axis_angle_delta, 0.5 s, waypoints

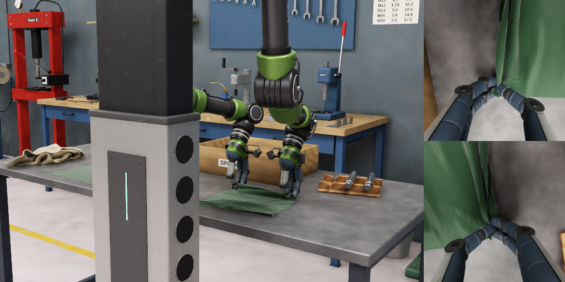R 401 -114 17, 4 0 -100, 100 0 4, 0, tips 0 -9 145, 12 2 147, -12 2 146. L 400 78 17, 4 0 -100, -100 0 -4, 0, tips 0 9 145, 12 0 146, -12 -1 146. Base. Camera -1011 -862 458, 79 59 -17, 60 -80 0

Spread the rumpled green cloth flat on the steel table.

right position: 0.0 0.0 -0.2; rotation: 0.14 0.99 -0.01 0.6; thumb: 0.0 1.7 -0.9; index: 0.0 -1.4 -0.8; middle: 0.0 -1.2 -0.7
left position: 0.1 0.0 -0.2; rotation: 0.24 0.97 0.01 0.7; gripper: 0.0; thumb: 0.0 -1.8 -0.9; index: 0.0 1.3 -0.7; middle: 0.0 1.4 -0.7
base: 0.0 0.0 0.0
